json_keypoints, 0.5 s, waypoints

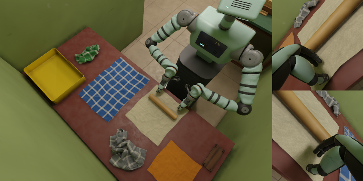R 408 -86 31, -4 0 -100, 100 0 -4, 30, tips 13 18 104, 18 60 106, 4 61 106. L 410 113 30, -3 1 -100, -100 0 3, 29, tips 13 -18 104, 18 -60 106, 3 -61 105. Base. Camera 927 111 1178, -30 -27 -91, -68 73 1
{"right": {"points": [413.1, -86.0, 150.9, 383.6, -86.1, 32.0, 433.4, -86.2, 30.1], "thumb": [12.8, 18.0, 104.4], "index": [17.7, 60.1, 105.5], "middle": [3.5, 60.7, 105.6]}, "left": {"points": [413.4, 112.3, 150.3, 385.2, 113.0, 31.0, 434.7, 113.0, 29.6], "thumb": [12.6, -18.4, 104.3], "index": [17.6, -60.4, 105.6], "middle": [3.1, -60.5, 105.2]}, "base": [0.0, 0.0, 0.000]}

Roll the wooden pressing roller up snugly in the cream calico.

{"right": {"points": [408.7, -87.0, 141.6, 386.8, -86.7, 21.0, 436.7, -86.7, 22.3], "thumb": [12.3, 17.6, 104.5], "index": [17.7, 60.4, 105.5], "middle": [3.5, 60.6, 105.6]}, "left": {"points": [412.2, 114.4, 141.9, 389.1, 113.9, 21.5, 438.5, 113.8, 22.2], "thumb": [12.7, -18.4, 104.7], "index": [17.6, -60.6, 105.6], "middle": [3.2, -60.6, 105.2]}, "base": [0.1, 0.0, 0.000]}
